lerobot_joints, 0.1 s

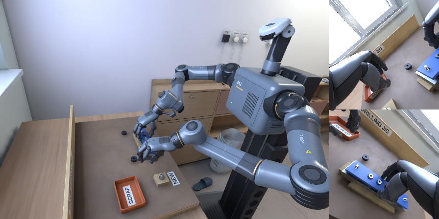R joints 62 54 -77 115 36 -65 76, 581 -58 90, 0 1 -100, 99 17 0, 37, tips 16 20 123, 26 73 125, 6 73 125, -13 40 61. L joints 43 66 -65 122 8 -58 83, 599 139 124, 34 -4 -94, -94 8 -34, 26, tips 17 -25 123, 25 -69 125, 6 -68 125, -13 -40 67. Torso joints 692. Base. Camera 711 678 637, -25 -85 -46, -97 22 12
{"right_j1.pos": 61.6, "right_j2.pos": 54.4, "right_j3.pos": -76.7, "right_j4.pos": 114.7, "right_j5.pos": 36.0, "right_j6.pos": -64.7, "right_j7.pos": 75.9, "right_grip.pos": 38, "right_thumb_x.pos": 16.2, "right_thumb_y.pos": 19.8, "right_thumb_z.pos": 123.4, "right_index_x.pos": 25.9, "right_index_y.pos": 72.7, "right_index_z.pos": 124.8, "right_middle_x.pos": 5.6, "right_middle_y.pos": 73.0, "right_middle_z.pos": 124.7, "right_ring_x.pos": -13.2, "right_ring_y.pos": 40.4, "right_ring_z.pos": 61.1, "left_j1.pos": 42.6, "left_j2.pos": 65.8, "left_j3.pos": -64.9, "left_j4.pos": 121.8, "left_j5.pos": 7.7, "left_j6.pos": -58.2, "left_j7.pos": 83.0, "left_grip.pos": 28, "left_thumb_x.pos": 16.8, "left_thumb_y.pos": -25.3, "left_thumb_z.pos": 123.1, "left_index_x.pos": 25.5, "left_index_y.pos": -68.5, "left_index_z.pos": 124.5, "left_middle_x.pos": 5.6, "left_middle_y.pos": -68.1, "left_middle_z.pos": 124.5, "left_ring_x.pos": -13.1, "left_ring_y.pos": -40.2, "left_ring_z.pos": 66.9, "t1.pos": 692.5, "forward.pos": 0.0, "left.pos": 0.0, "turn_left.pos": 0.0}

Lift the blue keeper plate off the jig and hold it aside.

{"right_j1.pos": 62.1, "right_j2.pos": 54.7, "right_j3.pos": -76.1, "right_j4.pos": 115.2, "right_j5.pos": 36.8, "right_j6.pos": -65.2, "right_j7.pos": 75.6, "right_grip.pos": 23, "right_thumb_x.pos": 17.5, "right_thumb_y.pos": 35.0, "right_thumb_z.pos": 120.6, "right_index_x.pos": 24.9, "right_index_y.pos": 65.3, "right_index_z.pos": 123.0, "right_middle_x.pos": 5.6, "right_middle_y.pos": 66.6, "right_middle_z.pos": 122.7, "right_ring_x.pos": -13.2, "right_ring_y.pos": 40.4, "right_ring_z.pos": 60.0, "left_j1.pos": 42.6, "left_j2.pos": 65.9, "left_j3.pos": -64.9, "left_j4.pos": 121.9, "left_j5.pos": 7.7, "left_j6.pos": -58.2, "left_j7.pos": 83.1, "left_grip.pos": 28, "left_thumb_x.pos": 16.9, "left_thumb_y.pos": -25.2, "left_thumb_z.pos": 123.1, "left_index_x.pos": 25.4, "left_index_y.pos": -68.8, "left_index_z.pos": 124.3, "left_middle_x.pos": 5.6, "left_middle_y.pos": -68.6, "left_middle_z.pos": 123.7, "left_ring_x.pos": -13.1, "left_ring_y.pos": -40.2, "left_ring_z.pos": 67.0, "t1.pos": 692.6, "forward.pos": 0.0, "left.pos": 0.0, "turn_left.pos": 0.0}
